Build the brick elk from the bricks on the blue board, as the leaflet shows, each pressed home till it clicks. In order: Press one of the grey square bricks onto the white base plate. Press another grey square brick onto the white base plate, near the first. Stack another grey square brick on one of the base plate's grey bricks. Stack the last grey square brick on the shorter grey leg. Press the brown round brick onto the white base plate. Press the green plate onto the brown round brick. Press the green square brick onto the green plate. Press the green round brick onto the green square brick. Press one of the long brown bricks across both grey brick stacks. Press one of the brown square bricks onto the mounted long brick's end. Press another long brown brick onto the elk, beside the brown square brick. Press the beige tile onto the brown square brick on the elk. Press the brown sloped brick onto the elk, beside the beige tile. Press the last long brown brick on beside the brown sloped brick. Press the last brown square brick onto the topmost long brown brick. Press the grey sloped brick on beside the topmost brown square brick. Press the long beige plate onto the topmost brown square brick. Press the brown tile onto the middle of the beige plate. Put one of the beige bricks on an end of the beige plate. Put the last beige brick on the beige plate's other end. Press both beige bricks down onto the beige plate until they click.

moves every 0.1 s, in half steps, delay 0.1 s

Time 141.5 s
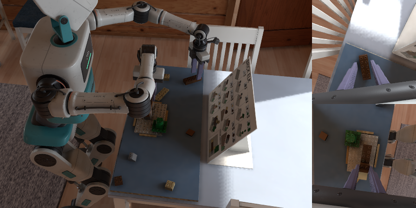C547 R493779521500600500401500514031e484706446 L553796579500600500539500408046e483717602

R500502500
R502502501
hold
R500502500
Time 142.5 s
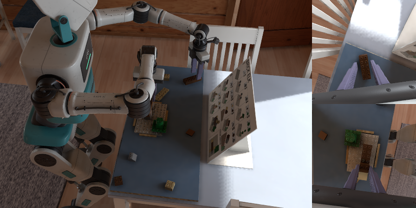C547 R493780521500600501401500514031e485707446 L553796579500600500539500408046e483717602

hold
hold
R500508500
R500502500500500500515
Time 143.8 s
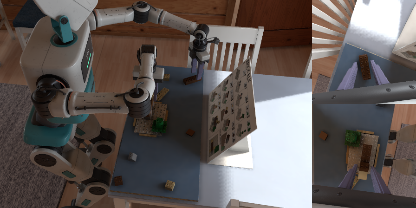C547 R493778521501600500401500514046e484705446 L553796579500600500539500408046e483717602

R485472456500496500500
R477492433499492502500
R473508415499492502500e482496415
R468516408500492500500
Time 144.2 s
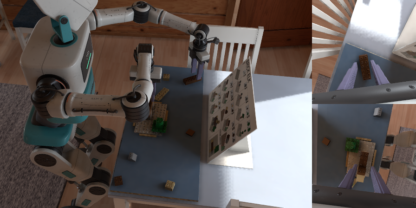C547 R489773509500600500400500510046e482702431 L553796579500600500539500408046e483716602

R467522405500490500500
R468524403499490502500
R468522403499490502500
R467520405497490501500
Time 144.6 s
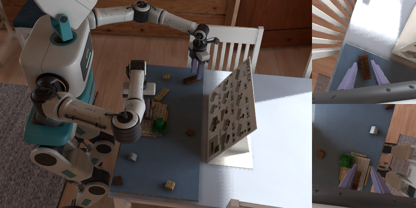C547 R483777491501600501400501504046e476704415 L553796579499600500539500408046e483716602

R467520405497492501500
R468520403497492501500
R468522403499490502500
R467520405499490502500e406506426
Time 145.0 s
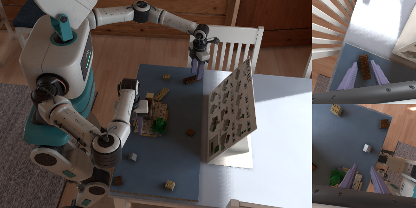C547 R476781470501600501400501497046e461707396 L553796579500600500539500408046e483716602

R468520403497490501500e399506434
R470520404498492499500e387510441
R470522404500492500500e379508450
R469520406499490502500
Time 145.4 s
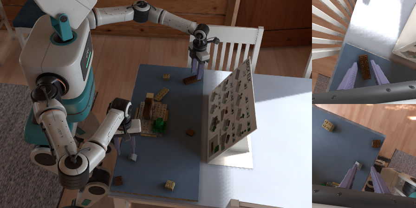C547 R469786449501600501401501490046e438709380 L553796579500600500539500408046e483716602

R472520417497492501500
R476524430497494501500
R485528453498496499500
R493530476
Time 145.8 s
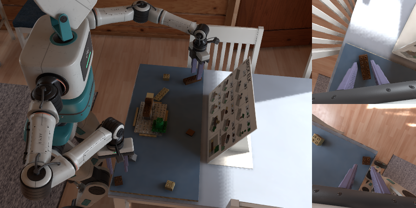C547 R463791429500600501401500483046e411711374 L553796579500600500539500408046e483716602

R499524490500498500500
R500516496
hold
hold
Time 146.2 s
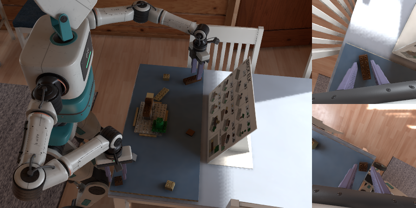C547 R462796427500600501402500482046e411711374 L553796579500600500539500408046e483716602

hold
L498500499
L497502496500498500500
L497504496501496498500
L498508499
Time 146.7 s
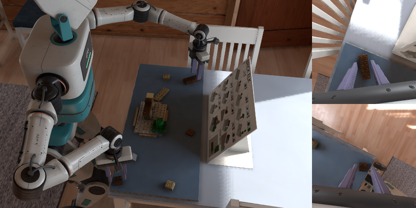C547 R462796427500600501402500482046e411711374 L553796579500600500540500409046e483716602

L500510500
L500512500
L500512500
L500510500
